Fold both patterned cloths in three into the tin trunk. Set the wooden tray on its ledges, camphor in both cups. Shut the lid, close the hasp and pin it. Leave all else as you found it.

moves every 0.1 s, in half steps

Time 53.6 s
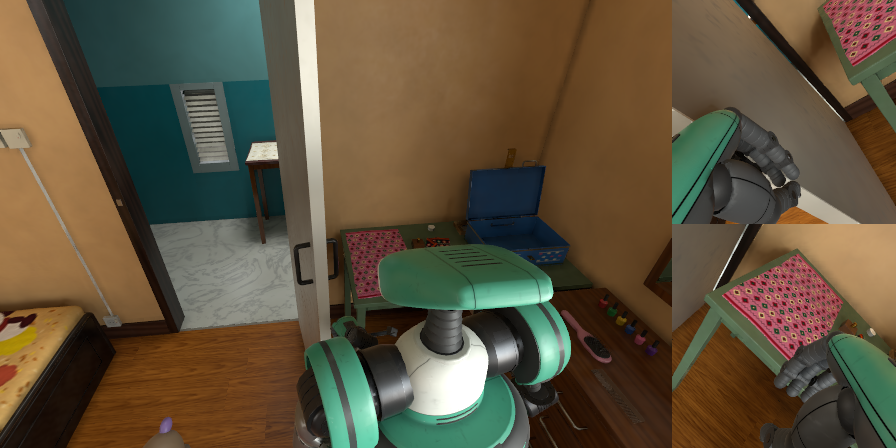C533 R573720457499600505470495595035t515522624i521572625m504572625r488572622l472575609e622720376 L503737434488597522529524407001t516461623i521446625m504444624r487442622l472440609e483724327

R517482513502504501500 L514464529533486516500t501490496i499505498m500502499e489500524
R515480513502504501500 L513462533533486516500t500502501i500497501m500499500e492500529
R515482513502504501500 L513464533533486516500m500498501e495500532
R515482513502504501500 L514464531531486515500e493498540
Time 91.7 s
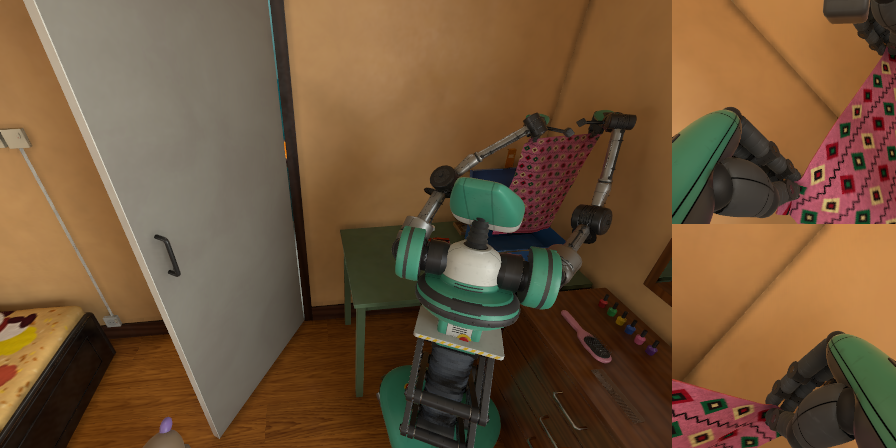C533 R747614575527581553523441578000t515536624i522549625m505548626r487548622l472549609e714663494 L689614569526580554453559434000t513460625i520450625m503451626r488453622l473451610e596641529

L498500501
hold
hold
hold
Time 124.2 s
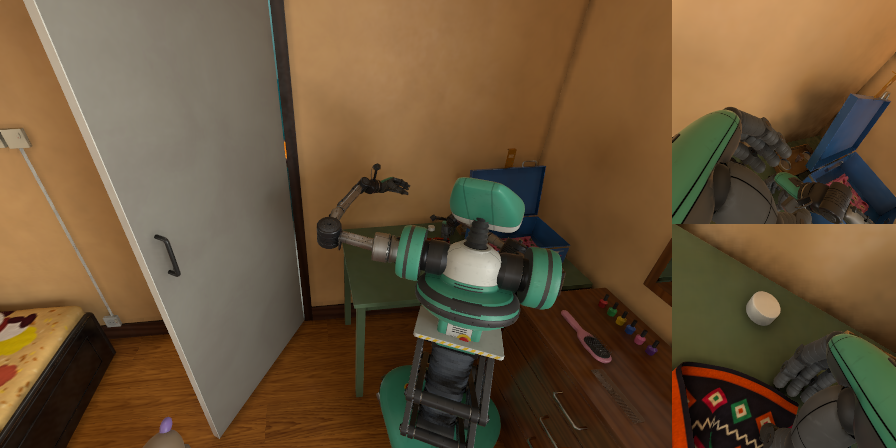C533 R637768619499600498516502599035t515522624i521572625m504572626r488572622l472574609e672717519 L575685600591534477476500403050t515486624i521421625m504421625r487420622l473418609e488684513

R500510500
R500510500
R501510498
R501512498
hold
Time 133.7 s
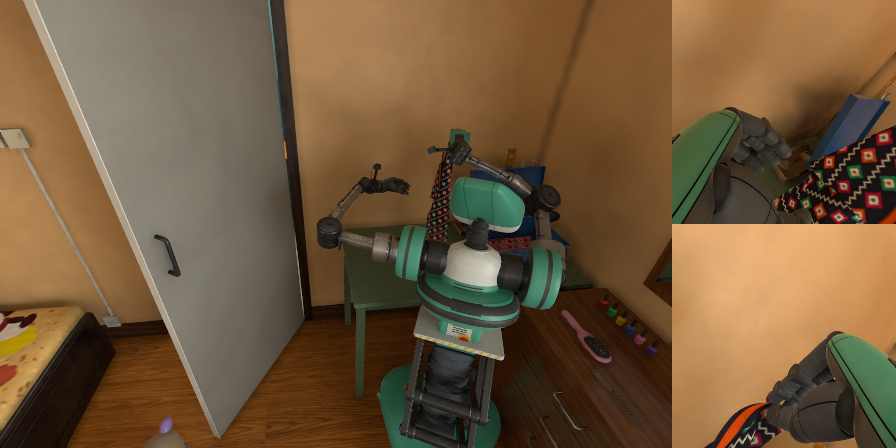C533 R617629589519565574515424563000t515539625i522551626m504549626r488547622l472549609e677654513 L576685600591534477476500403050t515486624i521421625m504421625r487420622l473418609e488684513

hold
hold
hold
hold
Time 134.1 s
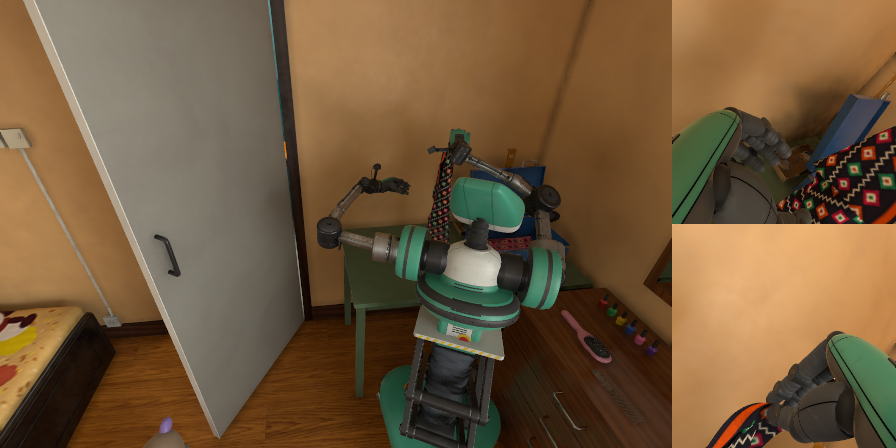C533 R617629589519565574515424563000t515539625i522551626m504549626r488547622l472549609e677654513 L576685600591534477476500403050t515486624i521421625m504421625r487420622l473418609e488684513

hold
hold
hold
hold
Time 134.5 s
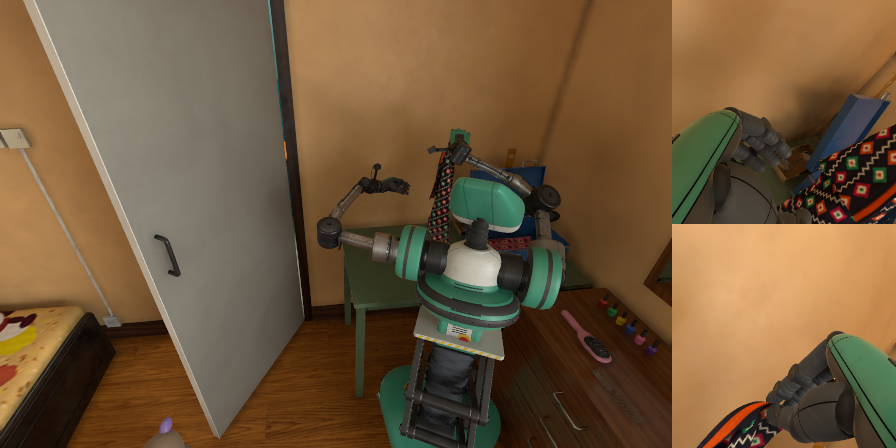C533 R618629589519565574515424563000t515539625i522551626m504549626r488547622l472549609e677654513 L576685600591534477476500403050t515486624i521421625m504421625r487420622l473418609e488684513

hold
hold
hold
hold
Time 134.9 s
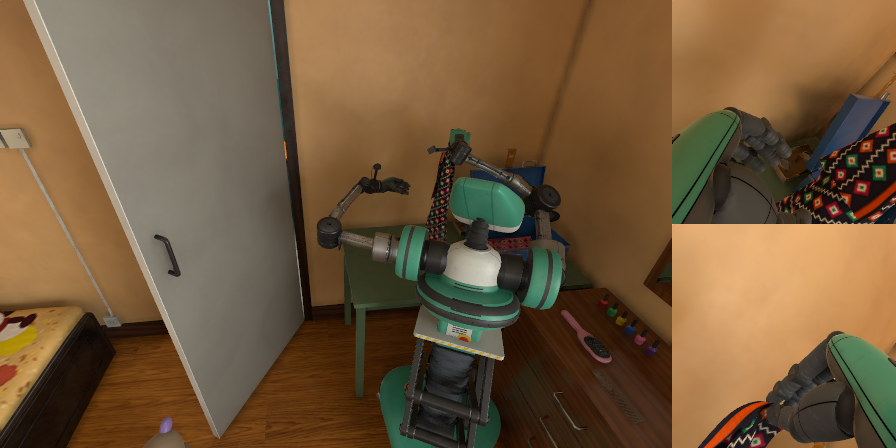C533 R618629589519565574515424563000t515539625i522551626m504549626r488547622l472549609e677654513 L576685600591534477476500403050t515486624i521421625m504421625r487420622l473418609e488684513

hold
hold
hold
hold
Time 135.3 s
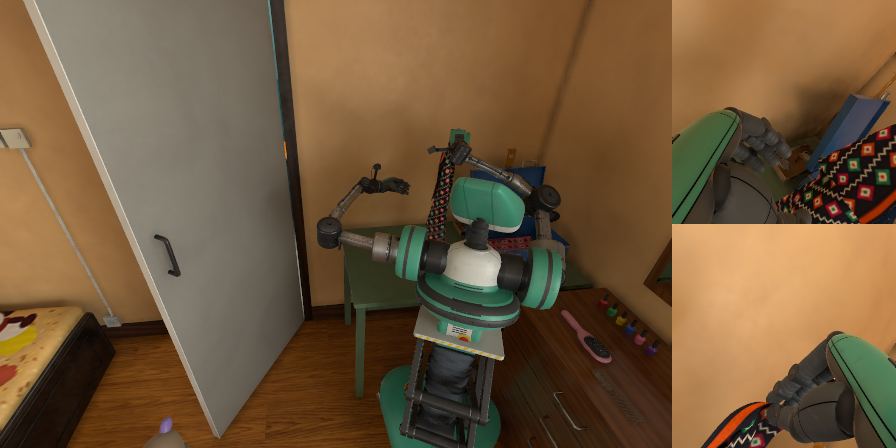C533 R618629589519565574515424563000t515539625i522551626m504549626r488547622l472549609e677654513 L576685600591534477476500403050t515486624i521421625m504421625r487420622l473418609e488684513

hold
hold
hold
hold
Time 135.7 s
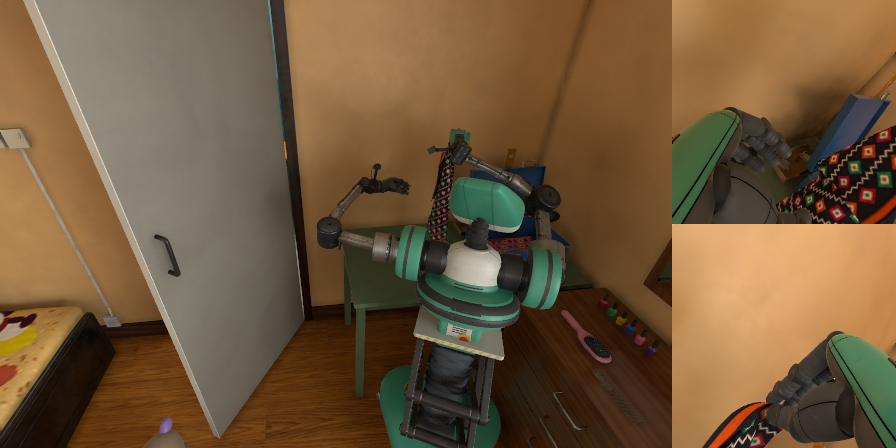C533 R617629589519565574515424563000t515539625i522551626m504549626r488547622l472549609e677654513 L576685600591534477476500403050t515486624i521421625m504421625r487420622l473418609e488684513

hold
hold
hold
hold
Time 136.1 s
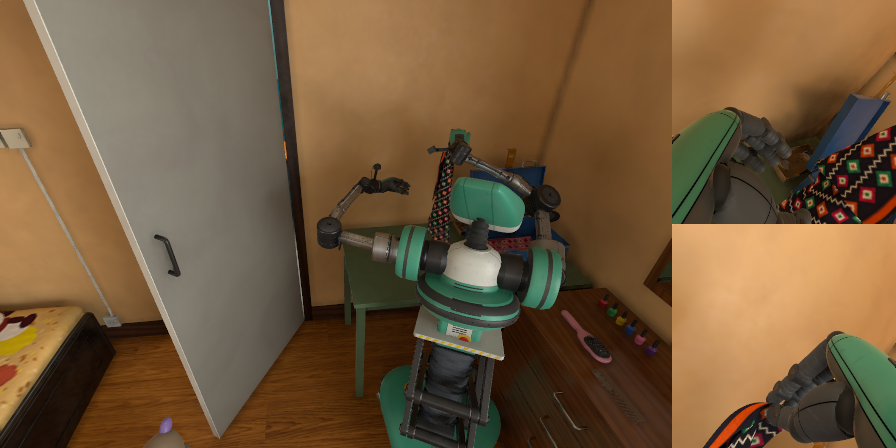C533 R618629589519565574515424563000t515539625i522551626m504549626r488547622l472549609e677654513 L576685600591534477476500403050t515486624i521421625m504421625r487420622l473418609e488684513

hold
hold
hold
hold
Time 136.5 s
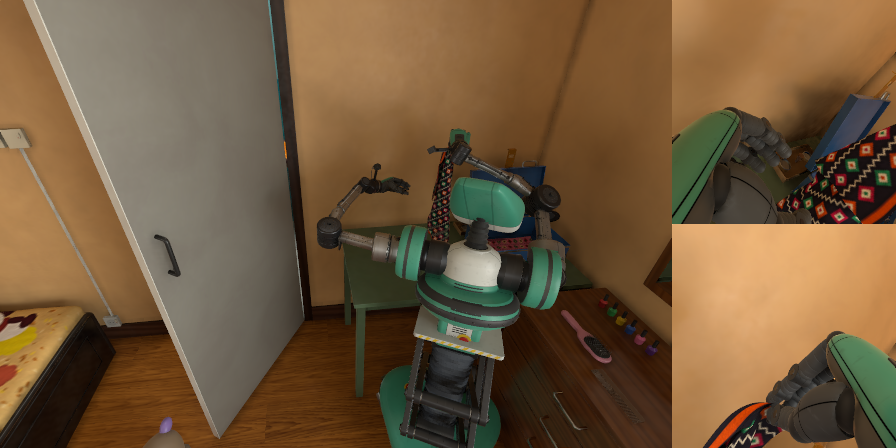C533 R618629589519565574515424563000t515539625i522551626m504549626r488547622l472549609e677654513 L576685600591534477476500403050t515486624i521421625m504421625r487420622l473418609e488684513

hold
hold
hold
hold
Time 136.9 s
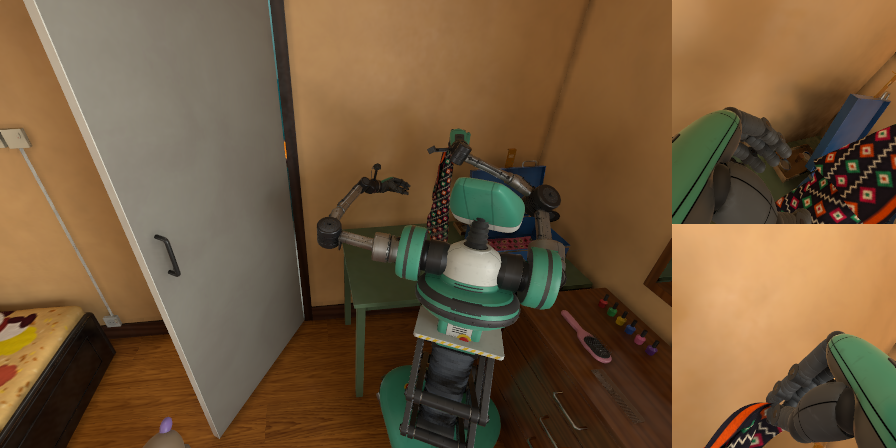C533 R618629589519565574515424563000t515539625i522551626m504549626r488547622l472549609e677654513 L576685600591534477476500403050t515486624i521421625m504421625r487420622l473418609e488684513

hold
hold
hold
hold
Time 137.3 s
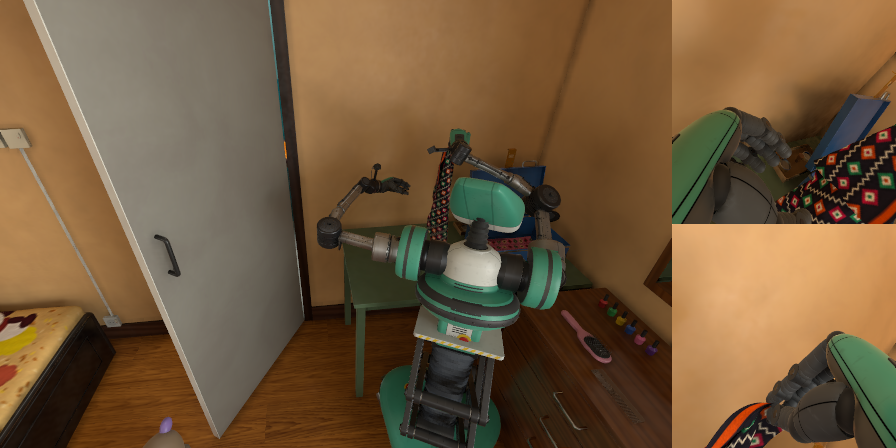C533 R617629589519565574515424563000t515539625i522551626m504549626r488547622l472549609e677654513 L576685600591534477476500403050t515486624i521421625m504421625r487420622l473418609e488684513

hold
hold
hold
hold
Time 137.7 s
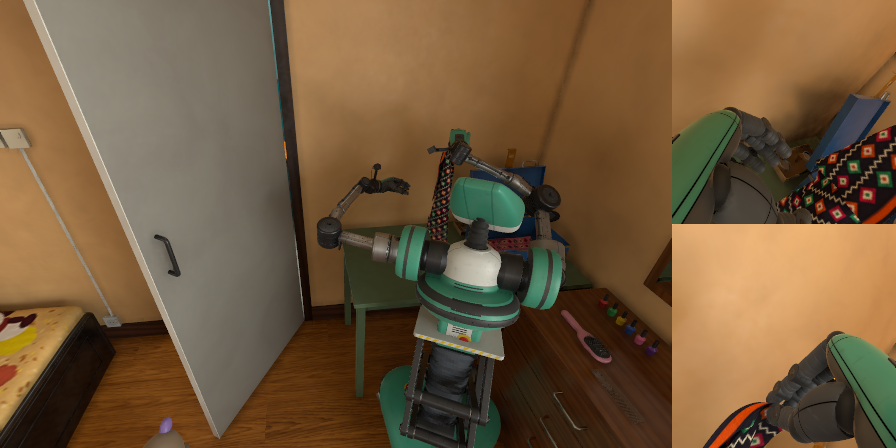C533 R618629589519565574515424563000t515539625i522551626m504549626r488547622l472549609e677654513 L576685600591534477476500403050t515486624i521421625m504421625r487420622l473418609e488684513

hold
hold
hold
hold
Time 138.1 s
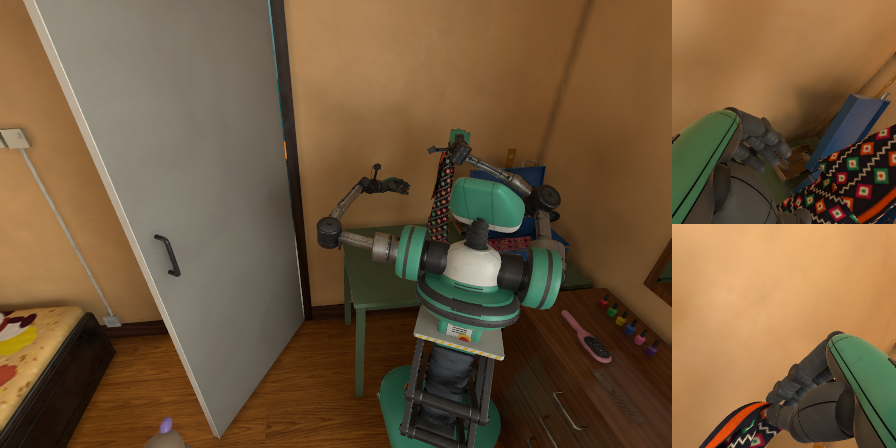C533 R618629589519565574515424563000t515539625i522551626m504549626r488547622l472549609e677654513 L576685600591534477476500403050t515486624i521421625m504421625r487420622l473418609e488684513

hold
hold
R503498503500502500500 L504496499500496500500
R508496507500506500500 L509492498501492502500
R513494512500510500500 L514488496501486504500
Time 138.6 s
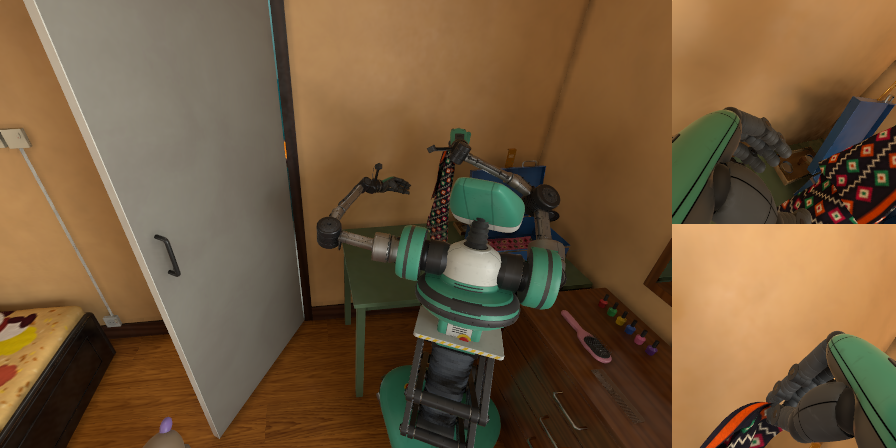C533 R619628590521565573517424563000t515539625i522551626m504549626r488547622l472549609e677654513 L577684600592536481480500402050t515486624i521421625m504421625r487420622l473418609e488684512

R518494516502512501500 L518484495501482504500
R522494519502514501500e490492497 L522482496499480504500
R524494519500514500500e490480491 L522482496500478506500
R522494519500514500500e490474485 L522482496500478506500e500484492
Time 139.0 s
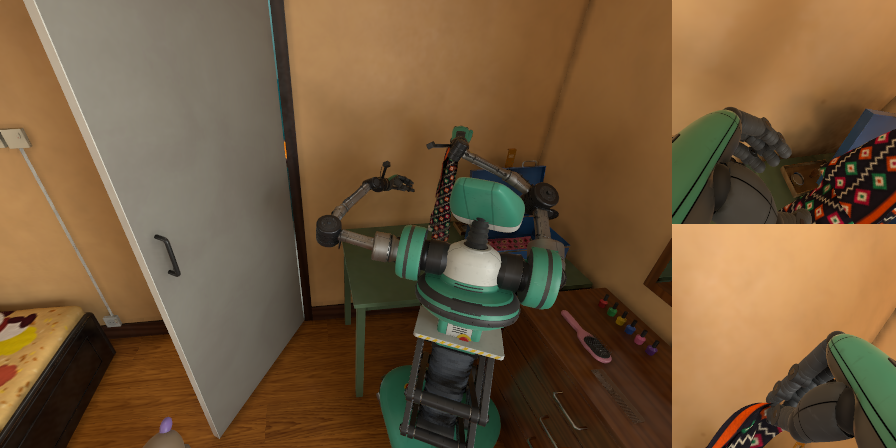C533 R623627594527565571523424561000t515539625i522551626m504549626r488547622l472549609e675652512 L581681600592539495494499400050t515486624i521421625m504421625r487420622l473418609e488680510

R522492517502514501500e487474486 L520480495501478504500
R522494519502514501500e486476485 L522482496499478504500
R522492519501514498500e484474485 L522480496500480506500
R522492519501514498500e481476486 L522482496500480506500
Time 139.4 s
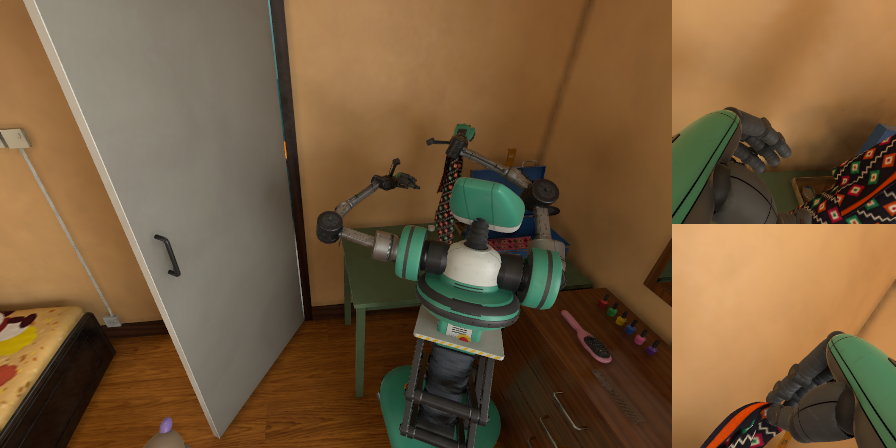C533 R628626598535564568529423558000t515539625i522551626m504549626r488547622l472549609e672647509 L586677599590543508509500400050t515486624i521421625m504421625r487420622l473418609e489676509

R522490519500514500500e479478486 L522480496501478504500
R522494519500514500500e476482489 L523482494499478504500
R520494518502514501500e476492495 L522482496499480504500
R516494515502510501500e482498499 L517486499499484504500
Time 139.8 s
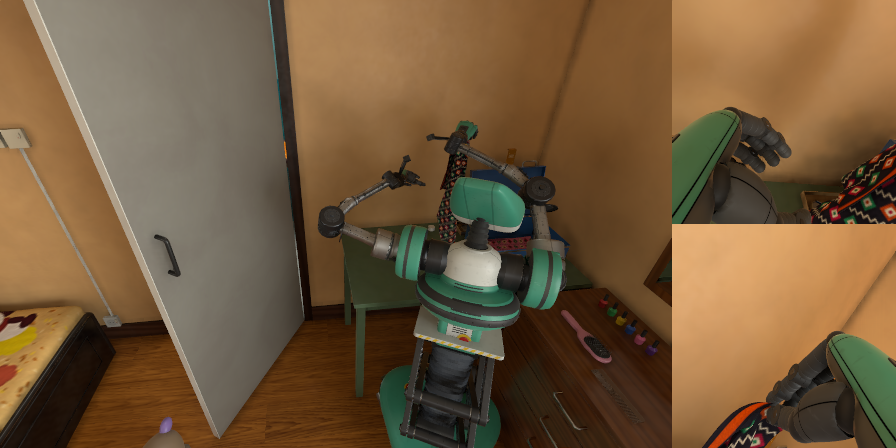C533 R632625602541564564535423554000t515539625i522551626m504549626r488547622l472549609e667643507 L590673599586546521524500403050t515486624i521421625m504421625r487420622l473418609e490671511

R512498510500506500500 L513490500499488502500
R507498504500504500500
L501496498502498501500
hold
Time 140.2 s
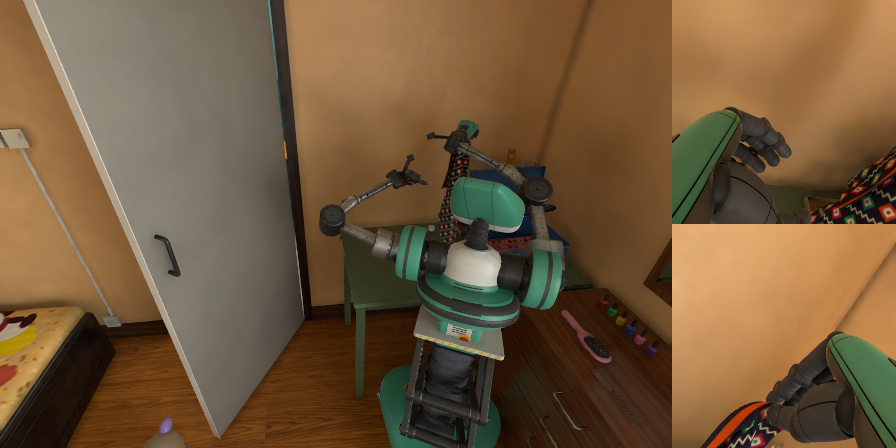C533 R634625603543564563536424553000t515539625i522551626m504549626r488547622l472549609e665644507 L591673599585547524527500404050t515486624i521421625m504421625r487420622l473418609e491671513

L500498500
hold
hold
hold
